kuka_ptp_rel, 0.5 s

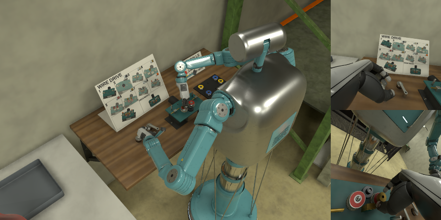R joints 66 2 -86 52 105 -81 -101, 400 18 118, 0 0 -100, -81 58 0, 17, tips 15 24 124, 15 69 126, 7 43 74. L joints -40 59 7 119 58 -13 52, 350 315 157, 26 -70 -67, -94 -35 0, 22, tips 15 -29 125, 24 -66 126, 6 -65 126. Torso joints 468. Base. Camera -483 970 1461, 50 -46 -73, -67 -74 0

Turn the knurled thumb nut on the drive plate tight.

R: PTP_REL {A1 -0.09, A2 0.11, A3 0.12, A4 0.03, A5 -0.03, A6 0.21, A7 0.28}
R: GRIP(10.1)
R: SET_thumb({thumb_x -0.3, thumb_y 3.5, thumb_z -0.1})
R: SET_index({index_x 0.3, index_y -5.4, index_z -0.9})
L: PTP_REL {A1 0.06, A2 -0.16, A3 0.04, A4 0.09, A5 -0.16, A6 -0.19, A7 0.04}
L: GRIP(22.2)
